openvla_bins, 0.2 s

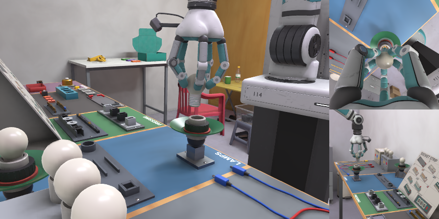R 69 -61 575, -5 97 25, 93 -4 35, 40, tips 0 -27 146, 26 -8 146, 17 23 146, -17 23 145, -25 -8 146. Camera 289, 2 -96 -28

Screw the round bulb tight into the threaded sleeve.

132 130 127 131 120 122 40 128 128 128 128 128 128 128 128 128 128 128 128 128 128 128
